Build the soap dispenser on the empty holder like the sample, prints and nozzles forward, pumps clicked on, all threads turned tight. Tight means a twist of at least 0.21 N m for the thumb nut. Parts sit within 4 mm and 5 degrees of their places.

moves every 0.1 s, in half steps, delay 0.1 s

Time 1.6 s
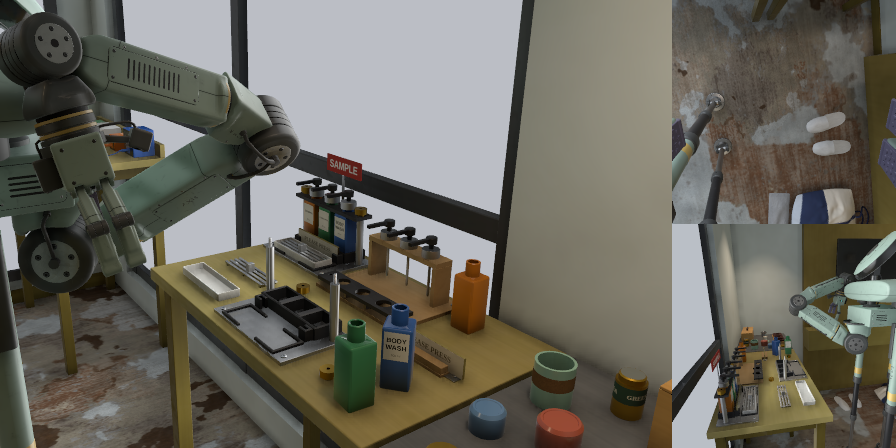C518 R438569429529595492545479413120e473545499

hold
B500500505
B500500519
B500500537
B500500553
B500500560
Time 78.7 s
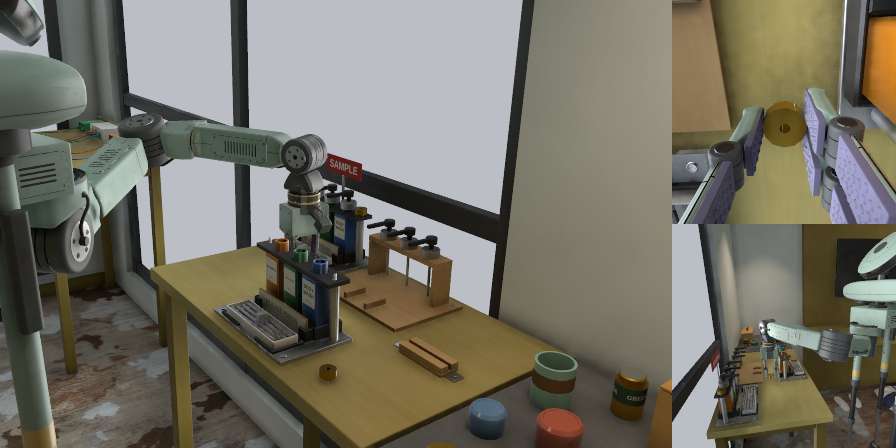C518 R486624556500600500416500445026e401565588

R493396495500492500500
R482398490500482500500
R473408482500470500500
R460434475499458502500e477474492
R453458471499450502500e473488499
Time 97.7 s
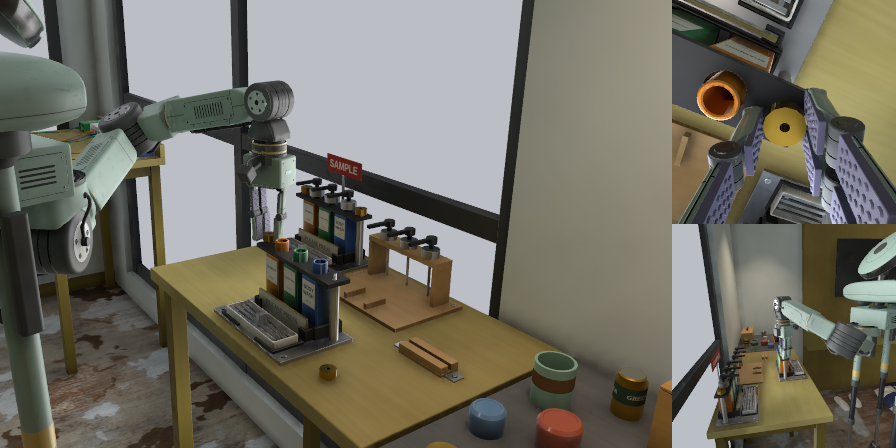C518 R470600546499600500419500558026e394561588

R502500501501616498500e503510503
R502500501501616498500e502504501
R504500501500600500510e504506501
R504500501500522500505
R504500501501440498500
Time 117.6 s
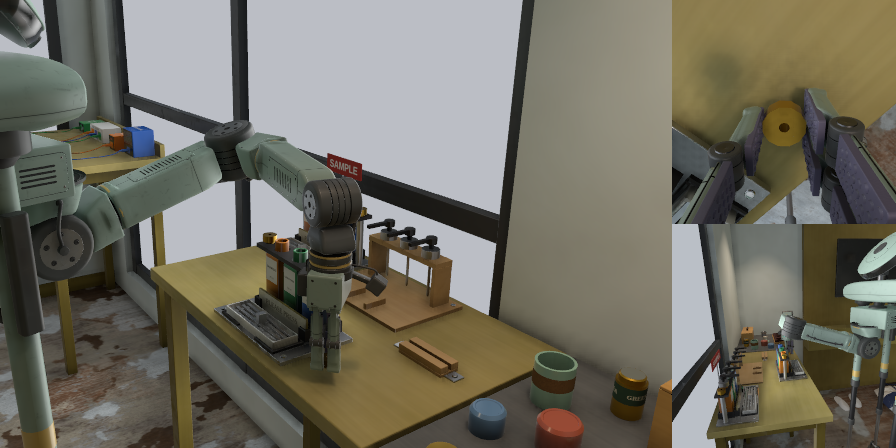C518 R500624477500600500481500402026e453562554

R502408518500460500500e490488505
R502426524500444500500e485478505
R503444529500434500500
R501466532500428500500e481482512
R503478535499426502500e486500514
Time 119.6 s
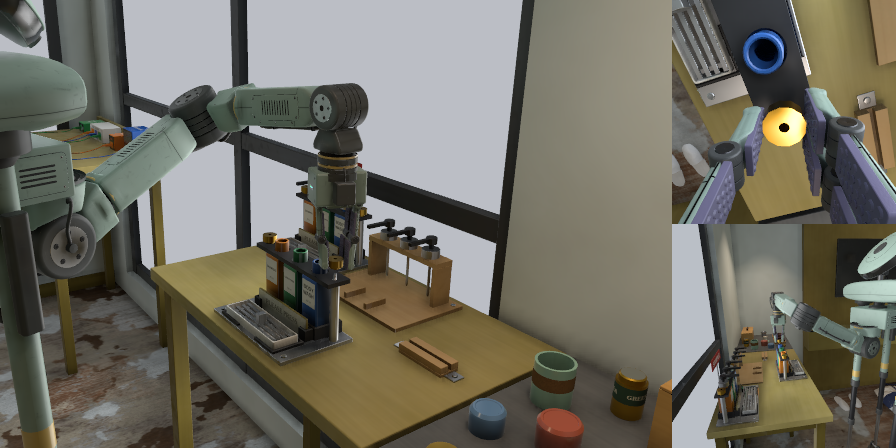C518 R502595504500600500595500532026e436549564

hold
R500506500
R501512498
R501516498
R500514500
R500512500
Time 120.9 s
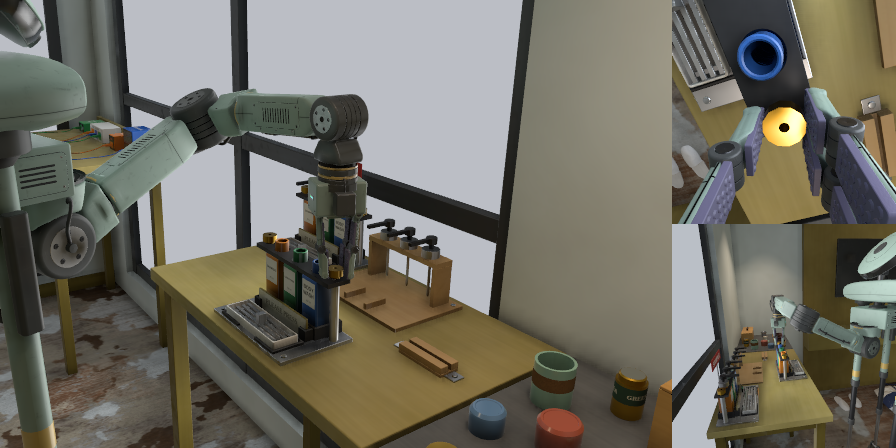C518 R502599504500600500595500532026e436551565

R500502500500614500500
R500502500500616500500
R500502500500618500500
R500502500500620500500
R500502500500616500500e508516503
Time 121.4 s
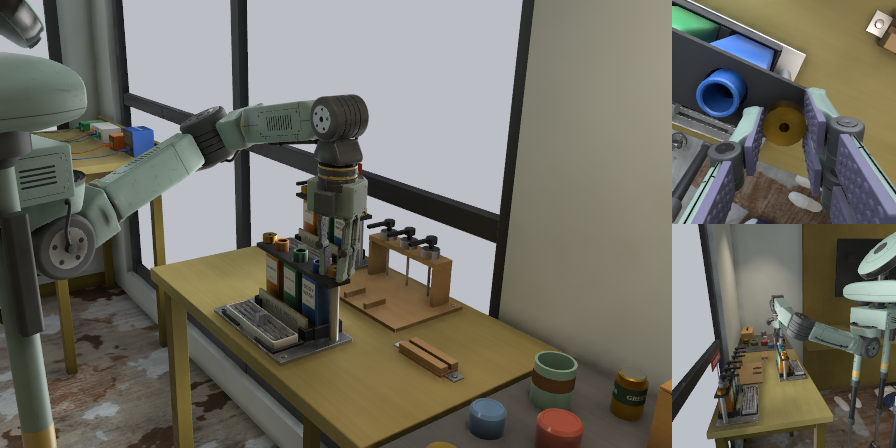C518 R502599504500600500581500442026e441560566

R500502500500614500500
R501502498500616500500e500500500
R501502498500616500500e498496499
R501502498500616500500e499504502
R500502500500616500500e497498501
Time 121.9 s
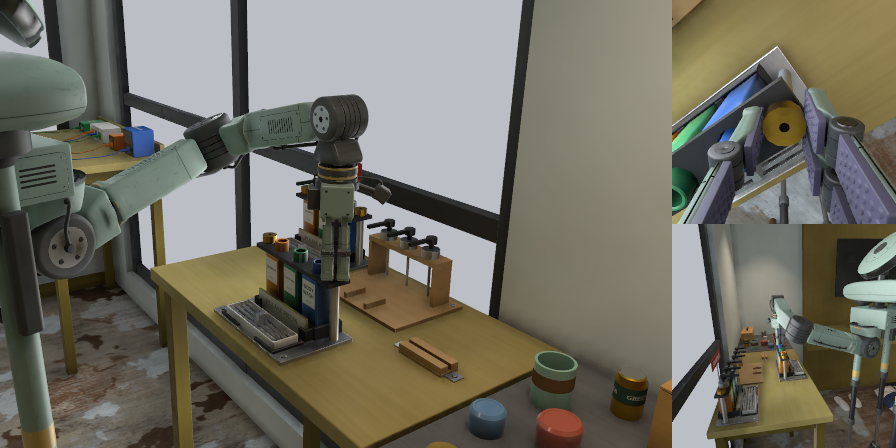C518 R502600504500600500490500400026e442562567

R501502498500616500500
R501502498500614500500e498496499
R501502498500618500500
R501502498500600500510e499502502
R501502498500526500505
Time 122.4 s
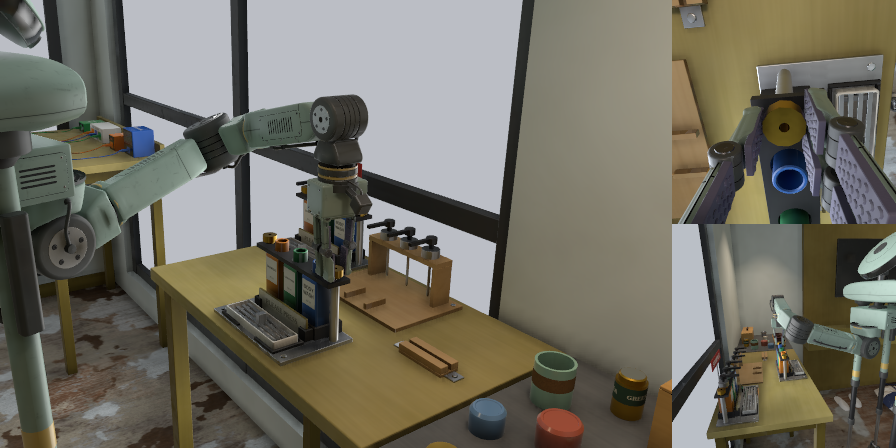C518 R502600504500600500409500458026e442562567

R498502499500440500500
R498500499500394500500
R499498502500382500500
R500498500500384500500
R500500500498386499500e492484497
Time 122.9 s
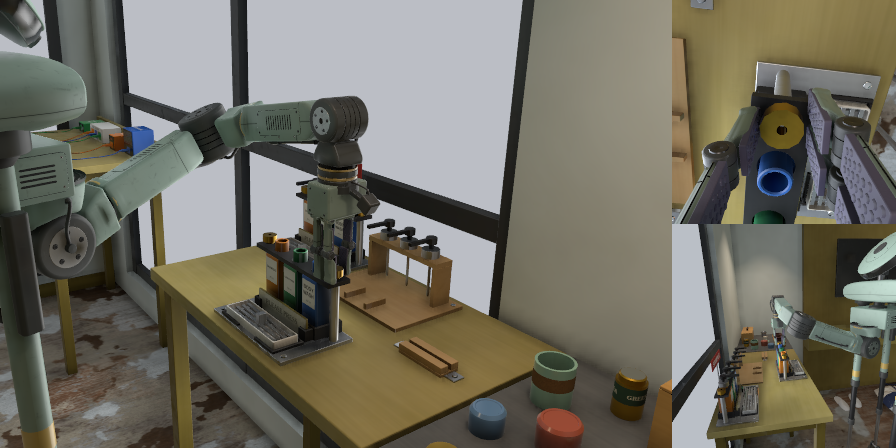C518 R502600504500600501435500424031e439556566

R500500500498382499500e496496501
R502500501500384500500e502504501
R500500500500386500500e501498498
R500500500500386500500e502502501
R499500502500384500500e498496499
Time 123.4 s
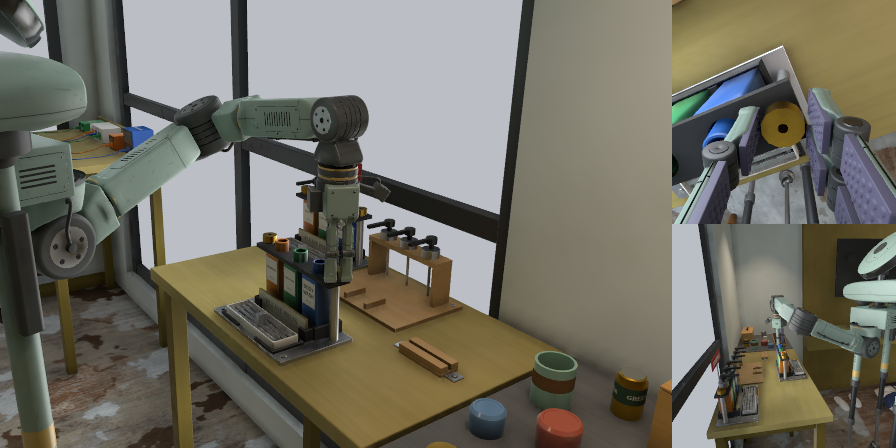C518 R502600504500600500542500409031e438554566

R500500500500382500500e502502501
R500500500500386500500e500500500
R500500500500386500500e502504501
R500500500500382500500
R501500498500400500492e492478493
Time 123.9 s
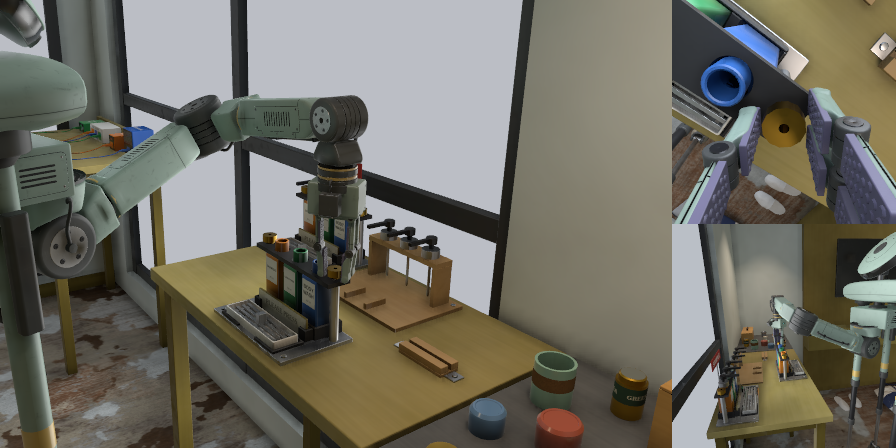C518 R502600504500600500598500481031e438554566

R500500500500478500500
R500500500500564500500
R500500500500608500500
R500500500500614500500
R500500500500618500496e519544507
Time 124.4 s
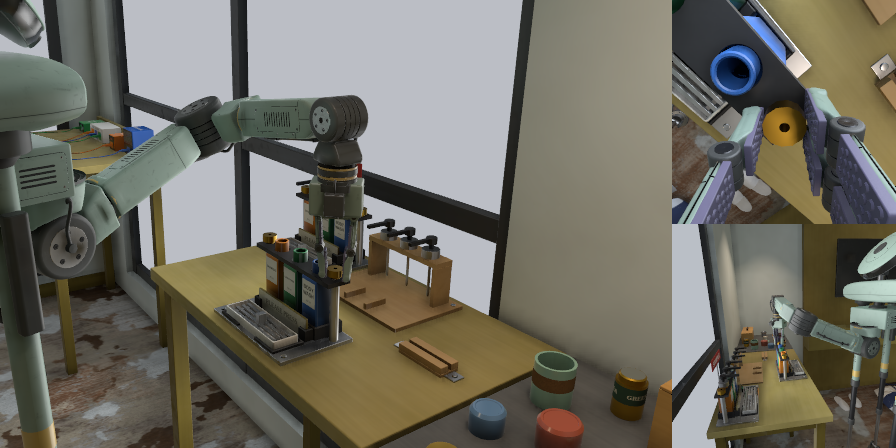C518 R502600504500600500598500480026e438555566

R500500500500614500500
R500500500500616500500e510520501
R500500500500614500500e502504501
R501500498500614500500e503504499
R501500498500618500500e501498498
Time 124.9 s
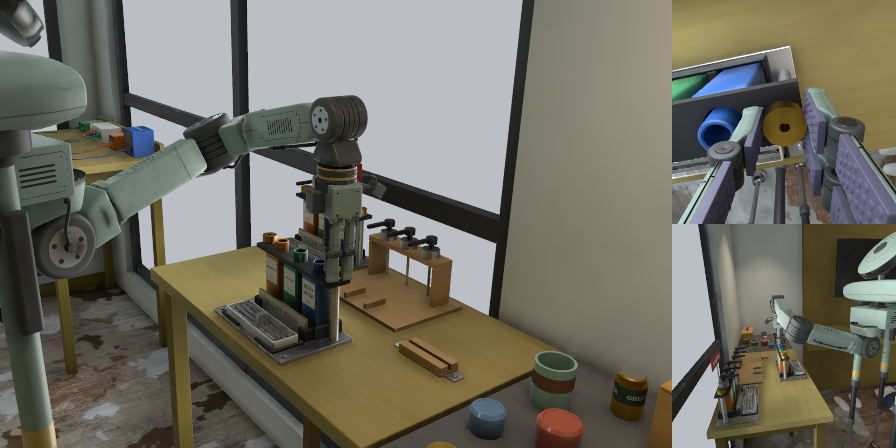C518 R502600504500600500532500405026e441562567

R501500498500618500500
R501500498500616500500e498494499
R501500498500618500500
R501500498500616500500e498496499
R501500498500614500500e498496499
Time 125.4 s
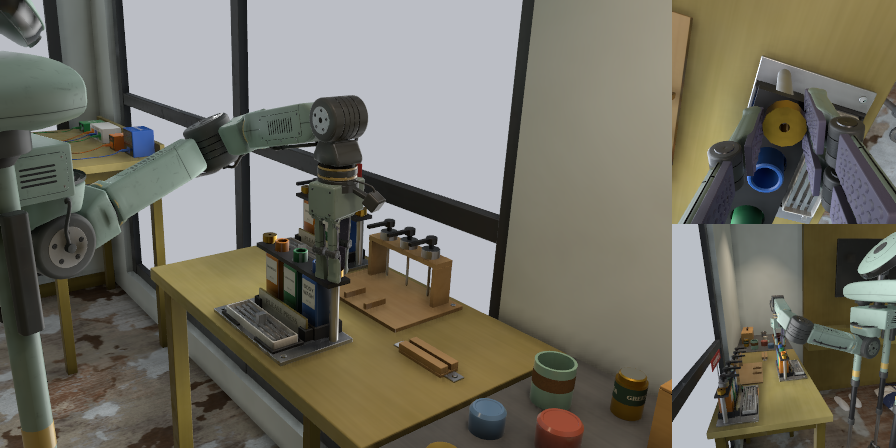C518 R502600504500600500433500426026e442562567

R501500498500600500510
R499500497500524500505
R499500497500440500500
R500498500500394500500
R500500500500384500500
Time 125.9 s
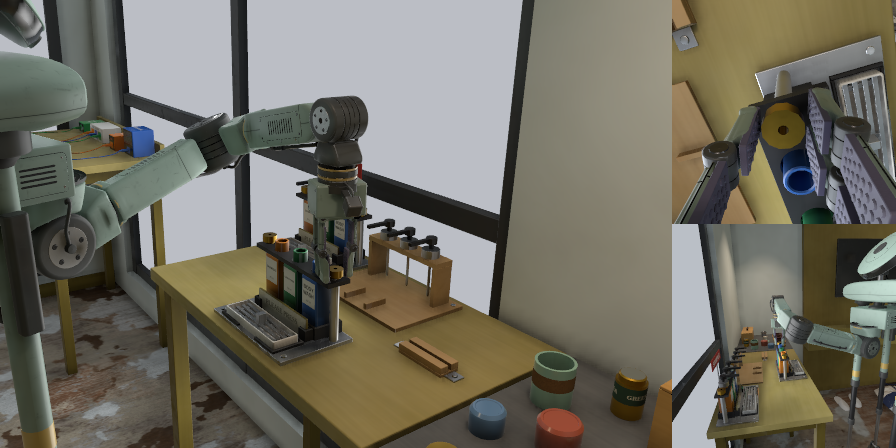C518 R502600504500600500409500458031e441561567

R499500502500384500500
R499500502500384500500e484470497
R500500500500384500500e496492499
R500500500500386500500e503508503
R500500500500384500500e501506503
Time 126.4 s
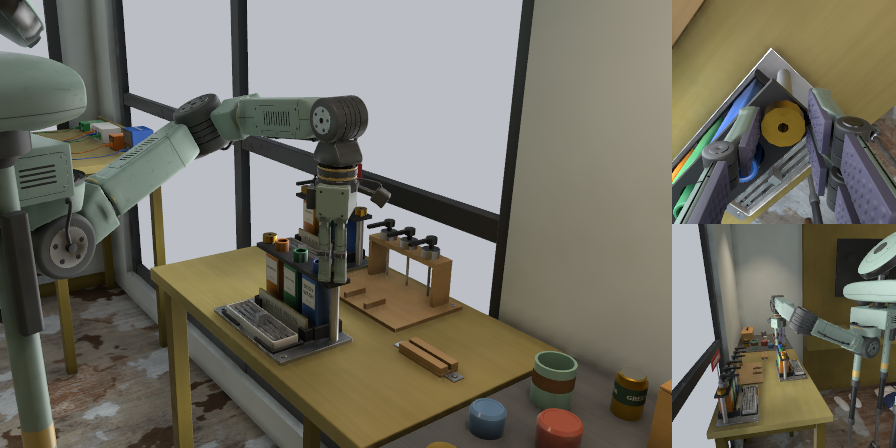C518 R502600504500600501491500400031e438553565

R500500500500386500500e496494499
R500500500500382500500e498496499
R500500500500382500500e501506503
R500500500500384500500e502504501
R501500498500384500500e496494499
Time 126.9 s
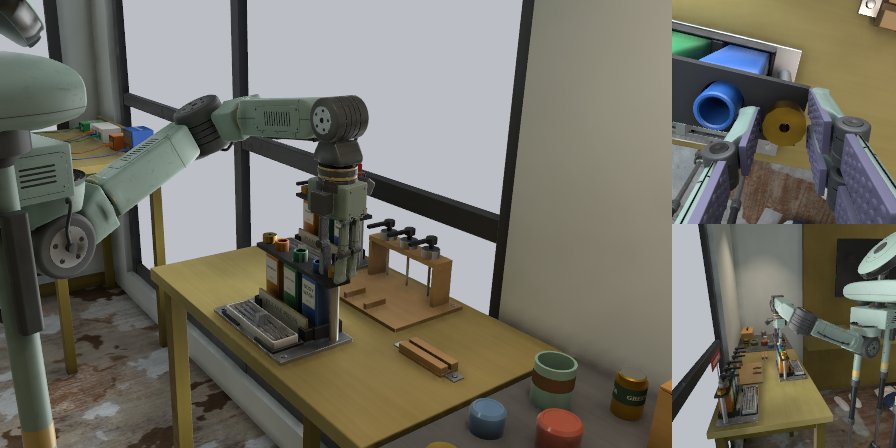C518 R502600504500600500582500443031e438554566

R500498500500386500500e498496499
R500500500500400500492
R500500500500476500500e504506501
R500500500500562500500
R500502500500606500500
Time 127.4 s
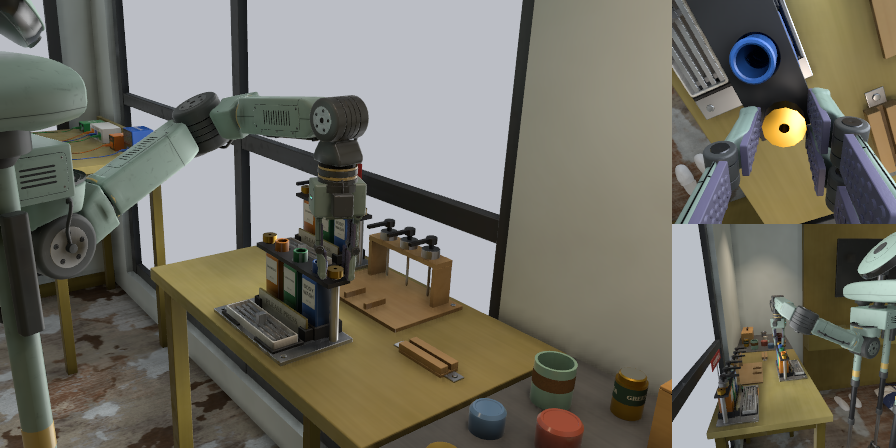C518 R502600504500600500598500517028e438553566

R500502500500616500500
R500502500500618500500e518542504
R500502500500618500496
R500502500500616500500e504510501
R501500498500614500500
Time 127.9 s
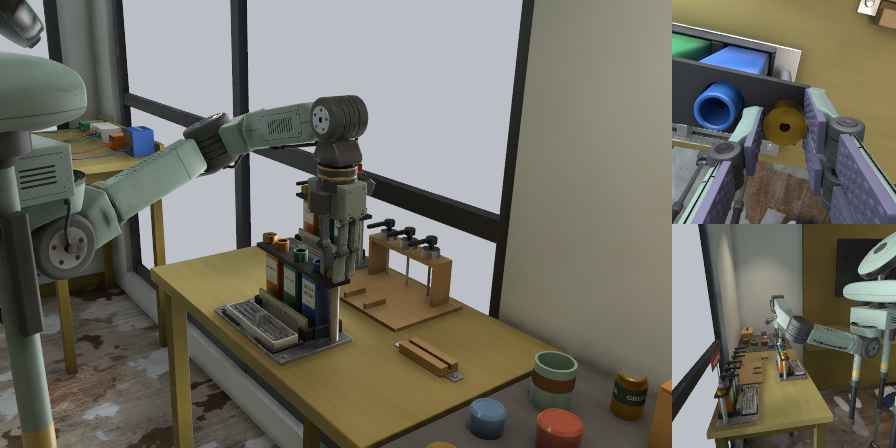C518 R502600504500600500567500426026e442563567

R501500498500616500500e498494499
R501500498500616500500
R501500498500618500500e498496499
R501500498500616500500e498496499
R501500498500616500500e500500500
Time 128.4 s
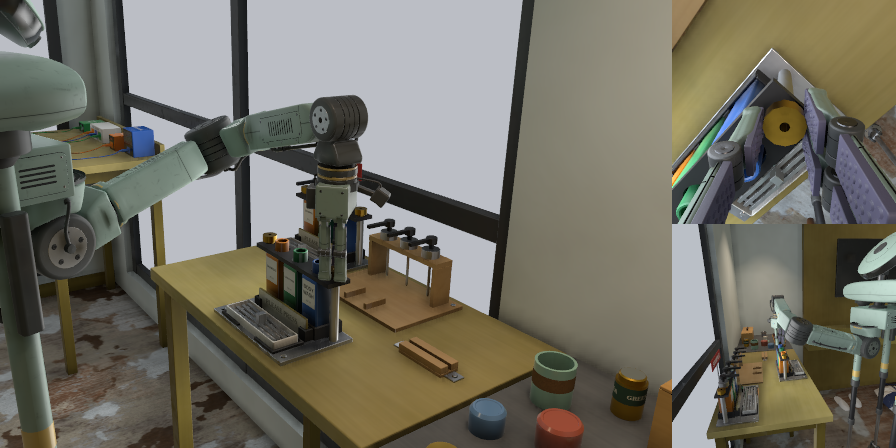C518 R502600504500600500470500405026e442563567

R501500498500616500500e500498500
R499500497500614500500
R499500497500610500500e496490499
R499500497500572500500
R499500497500528500500
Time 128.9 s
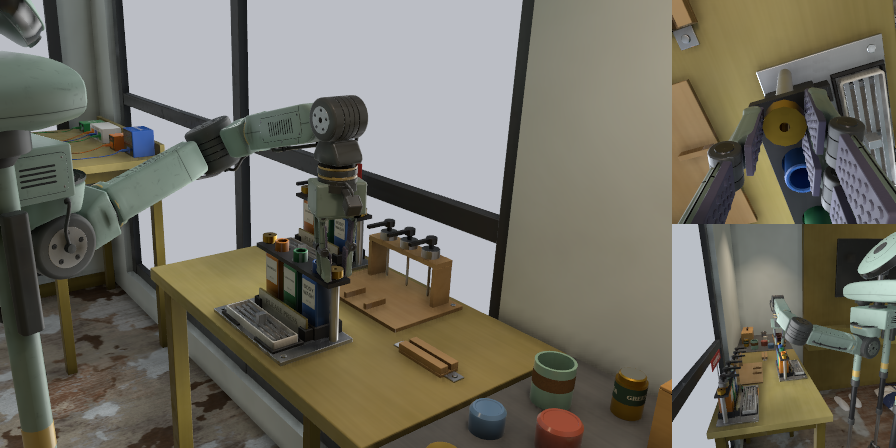C518 R502600504500600500403500476026e442562567

hold
hold
R499500497500454500510
R499500497499406502505
R498500499500382500500
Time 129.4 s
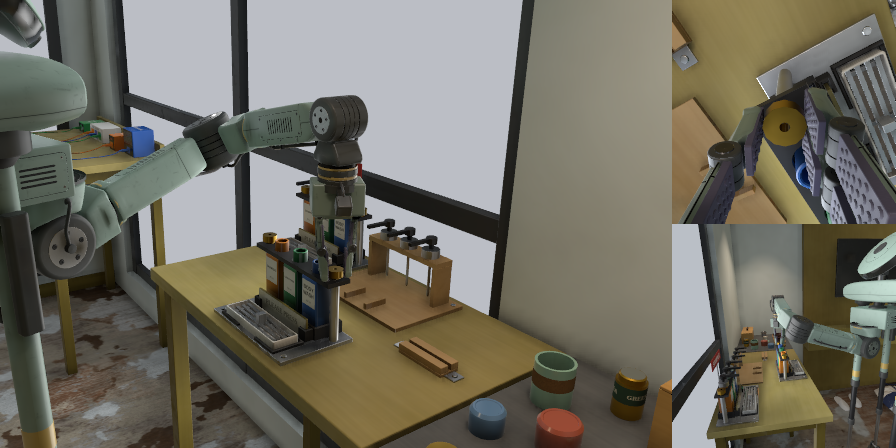C518 R502600504500600500402500478027e441560567

R499500502500384500500
R501500503498386499500e490480499
R502500501498384499500e494488498
R500500500500384500500e500502500
R498498499500386500500e499496497
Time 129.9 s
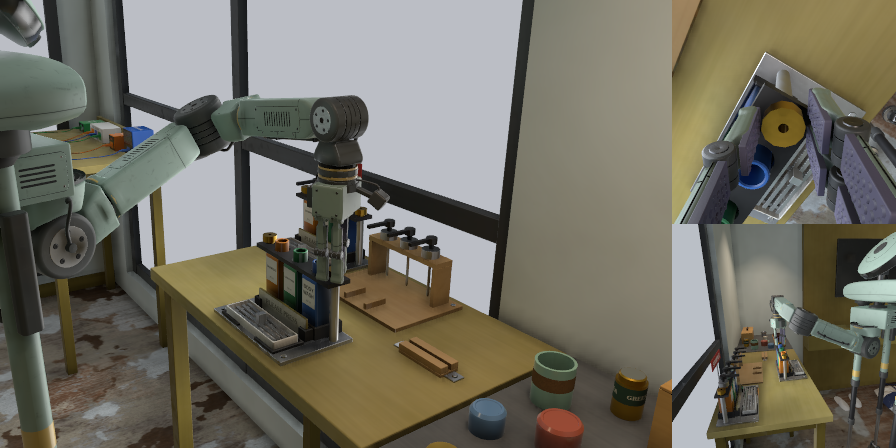C518 R502600504500600500471500404031e438553566

R500500500500386500500e502504501
R500500500500384500500e501496498
R500500500500384500500e504504499
R500500500500382500500e502502501
R500500500500384500500e504508501
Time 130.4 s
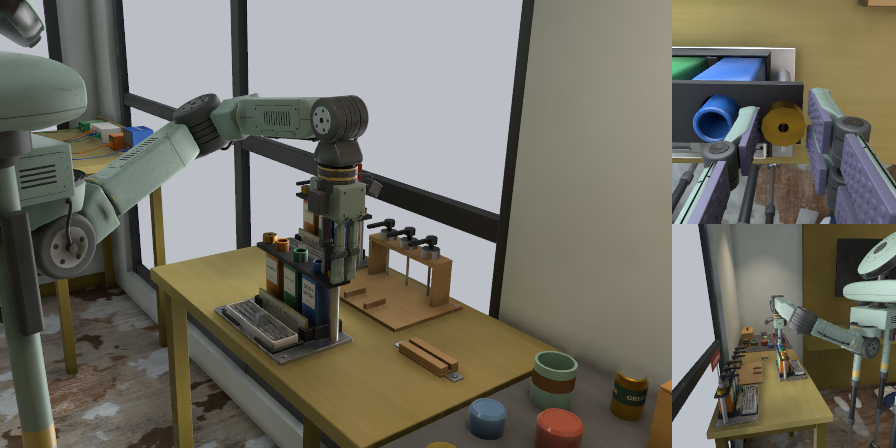C518 R502600504500600500568500427031e438553566

R500500500500384500500
R500500500500384500500e497492497
R500500500500398500492e500500500
R500500500500476500500
R500500500500564500500
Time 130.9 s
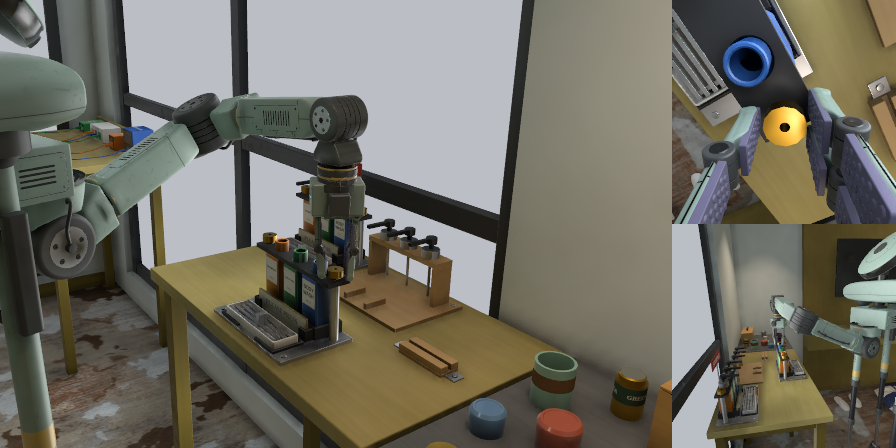C518 R502600504500600500598500519031e437553566

R500500500500608500500e519542507
R500500500500616500500
R500500500500616500496
R501500498500616500500e508518501
R501500498500618500500e504506499
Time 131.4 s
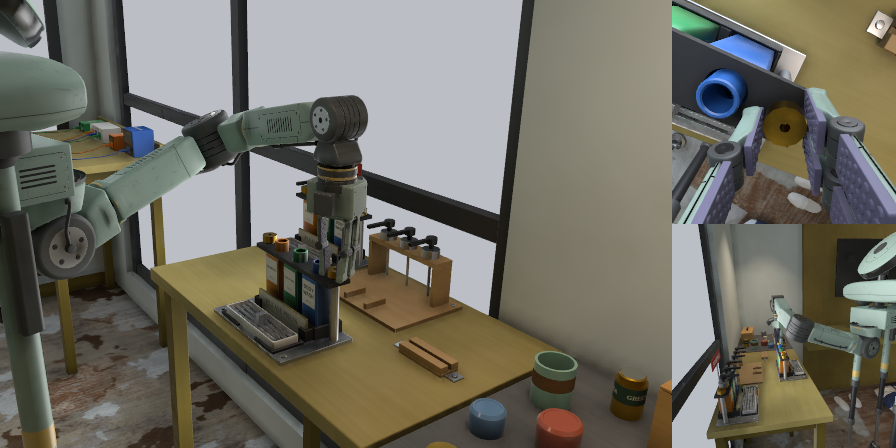C518 R502600504500600500582500443026e441561567

R501500498500616500500e502504501
R501500498500618500500e500500500
R501500498500618500500
R501500498500616500500e498494499
R501500498500616500500
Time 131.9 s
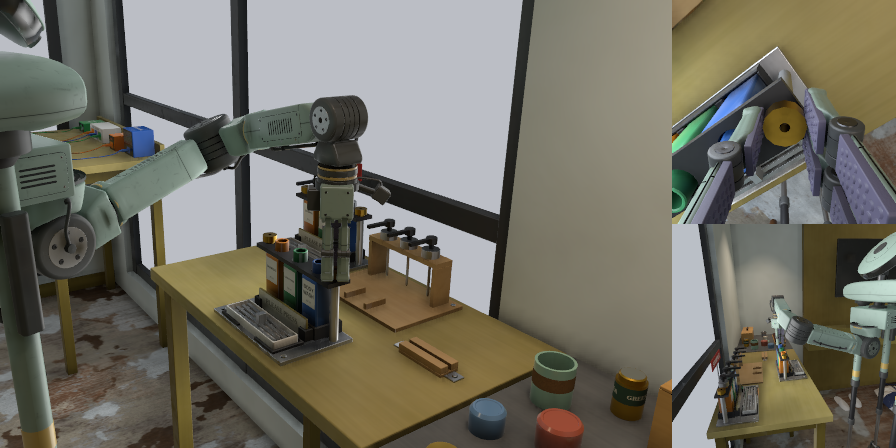C518 R502600504500600500490500401026e442563567

R501500498500618500500e498494499
R499500497500616500500e498496499
R499500497500616500500e500500500
R499500497500600500510e496492499
R499500497500524500505
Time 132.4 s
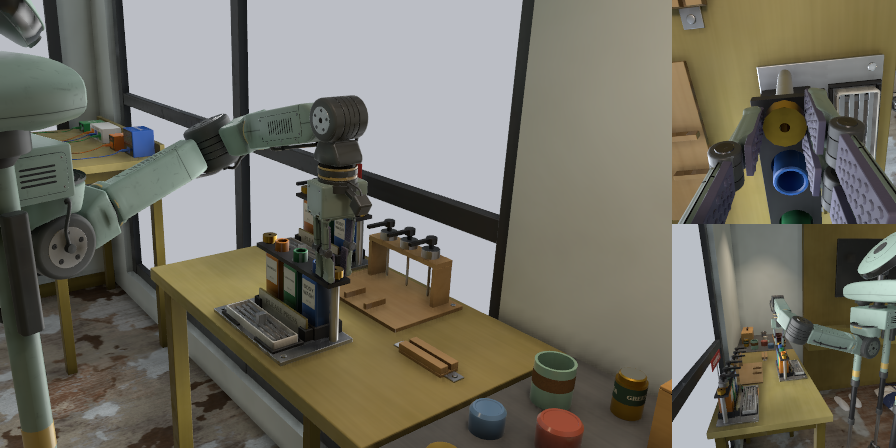C518 R502600504500600500409500459026e442563567

R498500499500440500500
R499498502500394500500
R501500503500382500500
R502500501500384500500e489476496
R500500500500384500500e494490500
